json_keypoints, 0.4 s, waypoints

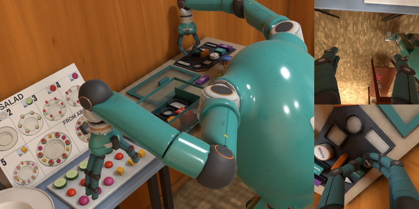R 628 -362 45, -8 9 -99, 72 70 1, 16, tips 0 -16 145, 12 16 146, -12 19 146. L 104 577 254, 0 0 -100, -1 -100 0, 126, tips 0 75 145, 12 -74 147, -12 -74 147. Base. Camera -556 1028 960, 60 -58 -55, -74 -66 -12
{"right": {"points": [637.2, -372.5, 164.5, 614.9, -374.7, 45.3, 640.9, -349.2, 45.5], "thumb": [0.0, -16.5, 145.0], "index": [11.5, 15.6, 146.3], "middle": [-11.5, 18.5, 146.1]}, "left": {"points": [105.0, 577.5, 373.7, 103.8, 504.0, 254.0, 105.0, 650.1, 253.5], "thumb": [0.0, 75.1, 145.4], "index": [11.5, -74.1, 146.5], "middle": [-11.5, -74.1, 146.5]}, "base": [0.0, 0.0, 0.000]}

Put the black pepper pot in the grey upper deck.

{"right": {"points": [636.1, -372.0, 154.6, 620.1, -368.9, 35.2, 635.6, -353.8, 35.5], "thumb": [0.0, -3.3, 139.9], "index": [11.5, 3.9, 142.3], "middle": [-11.5, 7.9, 142.2]}, "left": {"points": [105.1, 577.6, 373.7, 104.0, 504.2, 253.9, 105.2, 650.3, 253.4]}, "base": [0.0, -0.1, 0.000]}
